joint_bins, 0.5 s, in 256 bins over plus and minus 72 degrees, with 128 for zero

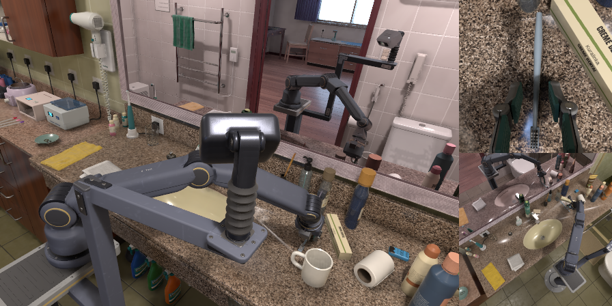R joints 49 67 -5 48 -141 -52 -76, 598 -450 933, 52 4 -85, 7 -100 0, 34. Camera -128 -589 1594, 74 46 -49, 56 -82 6

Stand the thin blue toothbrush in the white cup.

133 140 133 105 128 110 113 90
